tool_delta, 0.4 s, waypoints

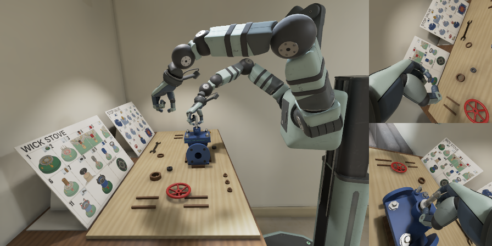R 42 234 872, 10 96 -27, -89 -3 -45, 9, tips 15 23 91, 15 53 92, 5 37 56, -8 35 50. L -75 119 639, 1 100 0, 87 -1 -50, 11, tips 14 -22 91, 14 -57 92, 5 -36 62, -8 -34 55. Base. Camera 417, -2 24 97, 100 6 0

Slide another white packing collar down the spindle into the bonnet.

R500500504500500500497t500502499i500497499m500500500r500500500 L500500500500500500501t500501500i500500500m500500500r500500500 B500500500
